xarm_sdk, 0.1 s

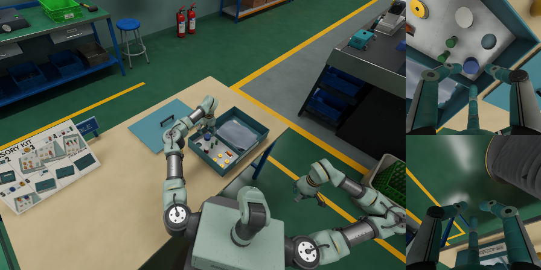R 330 -282 149, 0 0 -100, 1 100 0, 27, tips 0 -21 146, 19 11 147, -19 11 147. L 645 230 96, 3 0 -100, -55 83 -2, 49, tips 0 33 147, 28 -16 146, -29 -17 147. Base. Camera -182 113 1062, 63 11 -77, 23 -97 5
right.set_servo_cartesian([329.9, -281.9, 149.2, 180.0, 0.2, 179.4])
right.set_gripper_position(160)
right.move_thumb(0.0, -20.9, 146.5)
right.move_index(18.5, 10.5, 146.6)
right.move_middle(-18.9, 11.0, 146.9)
left.set_servo_cartesian([644.9, 229.5, 96.5, -179.0, 1.6, -146.4])
left.set_gripper_position(296)
left.move_thumb(0.0, 32.6, 146.8)
left.move_index(28.2, -15.9, 146.4)
left.move_middle(-28.6, -16.8, 146.9)
base.move(0.0, 0.0, 0.0)

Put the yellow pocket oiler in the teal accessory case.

right.set_servo_cartesian([329.9, -281.8, 149.2, 180.0, 0.3, 179.4])
right.move_thumb(0.0, -20.7, 146.5)
right.move_index(18.7, 10.5, 146.6)
right.move_middle(-18.8, 11.0, 146.9)
left.set_servo_cartesian([623.2, 250.0, 120.9, -180.3, 0.7, -145.0])
left.set_gripper_position(324)
left.move_thumb(0.0, 35.5, 146.8)
left.move_index(30.1, -17.9, 146.4)
left.move_middle(-30.6, -17.8, 146.9)
